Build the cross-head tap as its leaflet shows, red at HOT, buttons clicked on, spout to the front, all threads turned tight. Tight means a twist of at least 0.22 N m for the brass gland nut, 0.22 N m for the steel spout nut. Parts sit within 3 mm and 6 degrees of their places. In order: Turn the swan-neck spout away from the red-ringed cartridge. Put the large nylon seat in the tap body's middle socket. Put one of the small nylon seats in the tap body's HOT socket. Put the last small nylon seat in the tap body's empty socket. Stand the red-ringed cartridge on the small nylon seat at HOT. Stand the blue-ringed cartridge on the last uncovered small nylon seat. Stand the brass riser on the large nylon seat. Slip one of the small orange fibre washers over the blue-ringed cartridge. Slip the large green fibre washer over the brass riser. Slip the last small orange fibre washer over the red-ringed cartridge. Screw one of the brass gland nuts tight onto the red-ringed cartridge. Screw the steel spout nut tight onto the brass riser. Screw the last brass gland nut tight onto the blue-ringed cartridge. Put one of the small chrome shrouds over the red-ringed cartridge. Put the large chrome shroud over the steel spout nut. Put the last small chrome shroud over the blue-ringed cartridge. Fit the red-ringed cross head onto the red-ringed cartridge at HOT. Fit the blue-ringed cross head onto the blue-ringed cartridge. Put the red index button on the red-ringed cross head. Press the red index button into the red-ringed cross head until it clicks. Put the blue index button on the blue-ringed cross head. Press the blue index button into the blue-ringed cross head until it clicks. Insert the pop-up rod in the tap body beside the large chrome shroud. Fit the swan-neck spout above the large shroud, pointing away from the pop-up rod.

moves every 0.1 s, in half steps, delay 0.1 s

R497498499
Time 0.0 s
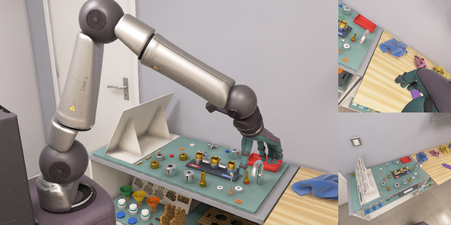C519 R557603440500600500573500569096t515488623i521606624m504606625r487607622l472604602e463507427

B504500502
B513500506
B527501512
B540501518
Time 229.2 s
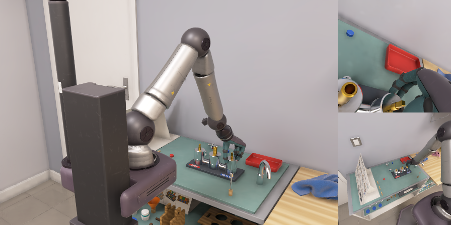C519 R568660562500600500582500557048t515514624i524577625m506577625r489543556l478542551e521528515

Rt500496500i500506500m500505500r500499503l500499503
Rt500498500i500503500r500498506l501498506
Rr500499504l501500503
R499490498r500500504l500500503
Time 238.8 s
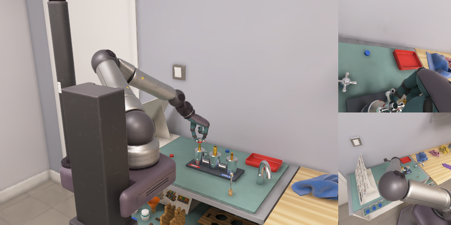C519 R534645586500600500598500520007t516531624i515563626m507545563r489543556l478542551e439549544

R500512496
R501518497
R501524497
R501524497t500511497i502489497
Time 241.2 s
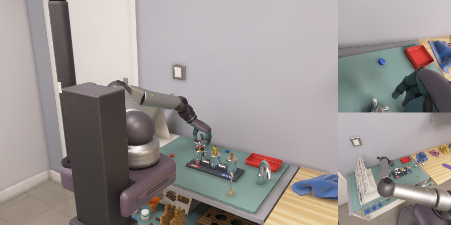C519 R540663611500600499600500492022t515521625i515573626m506543574r490540566l479539559e447582557

hold
hold
hold
hold
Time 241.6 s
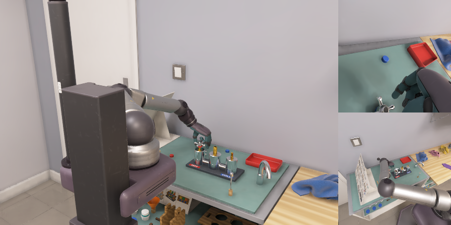C519 R540666612500600500600500491022t515521625i515573626m506543574r490540566l479539559e448585558

R501516497
R499532498500498500500t500506500i500493500
R499544498
R499542498t500505500i500493500
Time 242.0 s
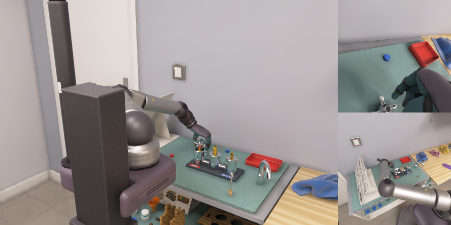C519 R540670612500600500600500491017t515524625i515569626m506543574r490540566l479539559e448586558

R501530497500498500500t500505500i500493500
R501518497t500504500i501493500
Rt500505500i500497499
Rt500502499i501494498
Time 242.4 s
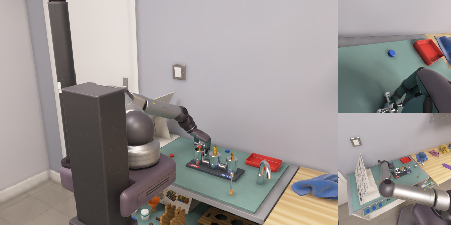C519 R540675612500600500600500492009t515529625i516563627m506543574r490540566l479539559e449590558

Rt500508498i501489497m500500499r500500498l500500499
Rt501513496i502484495m501500497r500500497l500500497
Ri502486496l501500497
Rt501508498i502491498m500500497r500500497
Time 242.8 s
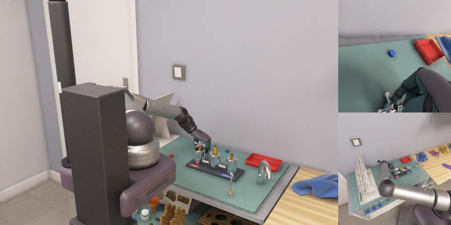C519 R540675612500600500600500492008t515530624i515561626m506543572r490540564l479539557e449590558

Rt500506498i501492498m500500497r500500497l501501498
Rm500500497l500500498
R499496498t501506498m500500497r500501497l500500498
R499492498m500500497l500501498
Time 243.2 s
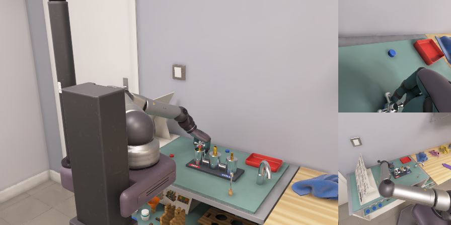C519 R540675612500600500600500492009t515529624i515562626m507544568r490540561l479539555e449590558

R501476497e493496499
R502454495
R510430484500498500500t500508499i501493498m500501499r500501499
R518408464500496500500
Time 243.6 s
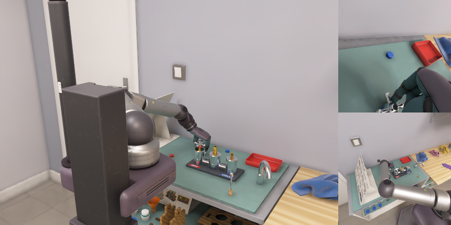C519 R540671611500600500600500493009t516528624i515561626m507544566r490541559l479541553e448589558

R533402439500492500500t500509498i501492497r500501499
R546408415500488500500t501511497i502490497m500500499r500501499l500501499
R553420399500486500500t501512497i502489497m500500498r500501498
R557430390500486500500t501513496i502487496l500501499
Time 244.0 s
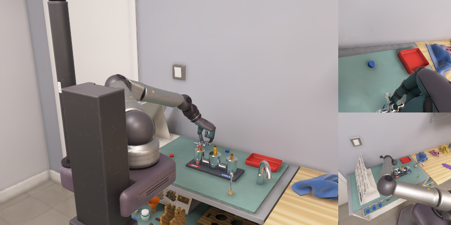C519 R546656602500600500600500497009t515529624i516561626m507545565r490542558l478541552e447575557

R559432389500486500500t501514496i502485495l500500499e535392476
R561434388500486500500t501515496e549390472
R560436386500484500500m500500499e560386464
R560436386500484500500e570380452
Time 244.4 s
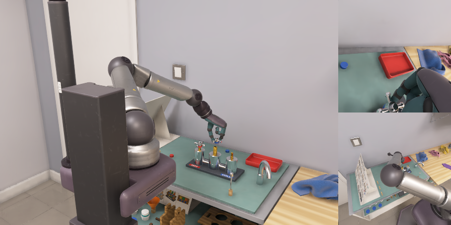C519 R555645584500600500600500506008t515530624i515561626m507545563r490542556l478542551e452557553

R559454389500484500500
R557484394500486500500
R546518415500490500500
R528540444499494498500
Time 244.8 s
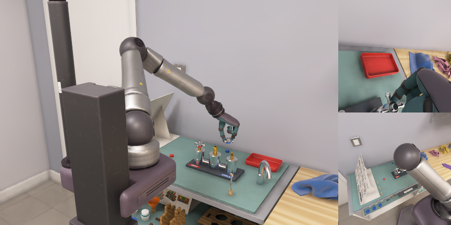C519 R565639567500600500599500514008t515530624i515561626m507545563r490542556l478542551e466538545

R512540474
R504528489
hold
hold
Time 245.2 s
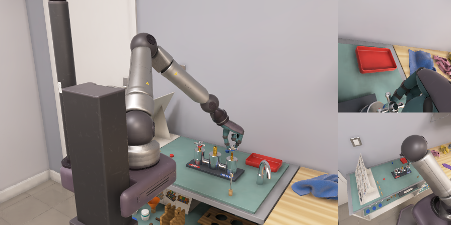C519 R568645562501600500599500516008t515530624i515561626m507545563r490542556l478542551e476534542

hold
hold
R501500497501496502500
R501500497501492502500
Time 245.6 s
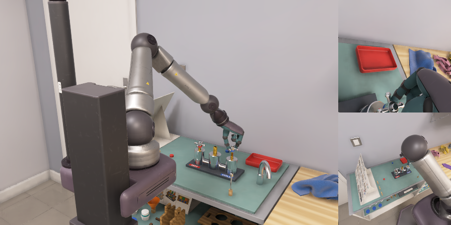C519 R568645562501600500599500516008t515530624i515561626m507545563r490542556l478542551e476534542

R501502497500490500500
R501502497500490500500
R498510496
R499518498
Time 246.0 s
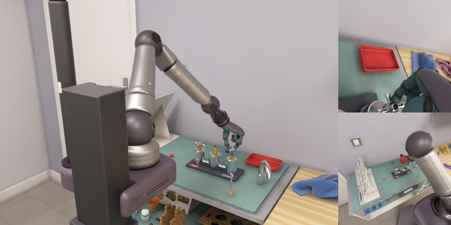C519 R568646562500600500598500521008t515530624i515561626m507545563r490542556l478542551e480531540

R498524496
R499526498t501511497i502488496
R501518497t500504499i500496499
R501512497t500499500i500501500
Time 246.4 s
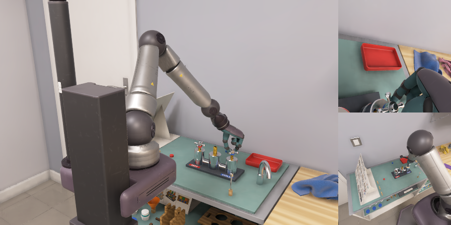C519 R567650562500600500598500522008t516530624i515561626m507545563r490542556l478542551e484532539

Rt500497500i500503500
Rt500495500i500505500
Rt500492500i500509499m500499505r500499502l501498502
Rt500496500i500506500m500499504r500498506l501497503
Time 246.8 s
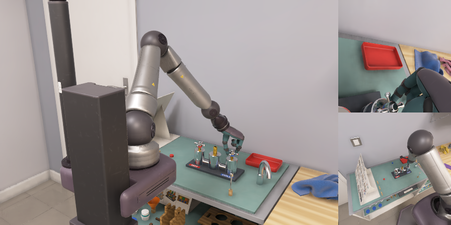C519 R568651562500600500598500522015t515525624i515566626m507545563r490542556l478541551e486532539

Rt500499500i500503500m500500506r500500505l500499505
Rm499500506r500499503l500500504
Rt500501500m499500506r500500502l501499503
Rm500500502r500500502l501499503
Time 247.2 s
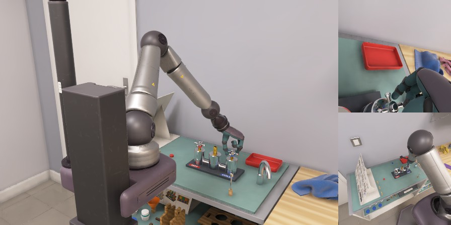C519 R568651562500600500598500522020t515522624i515571626m506544571r490541562l478539557e486532539

R499500498m500500502r500500502
Rm500500502r500500502
Rr500500502l500501501
hold
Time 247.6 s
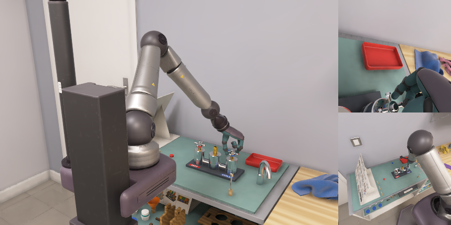C519 R568651562500600500598500522019t515523624i515571626m506543574r490541565l479538559e485532539

Rr500499501
hold
hold
R499482498
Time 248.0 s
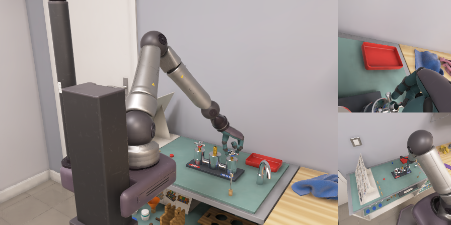C519 R567651562500600500598500522019t515523624i515571626m506543574r490540566l479539560e485532539

R499466498
R499456498
R500456496
R501470497
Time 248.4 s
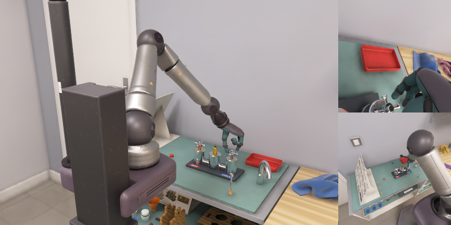C519 R567646562500600500598500522019t515523624i515571626m506543574r490540566l479539560e482531539

R501484497
hold
hold
hold
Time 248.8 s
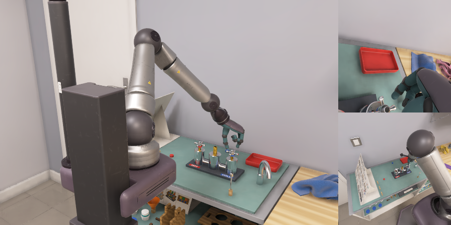C519 R567643562500600500598500522019t515523624i515571626m506543574r490540566l479539560e480530538

Rt500499500i500501500
Rt499492501i499510501
Rt499480502i499522501
Rt500471499i500526499
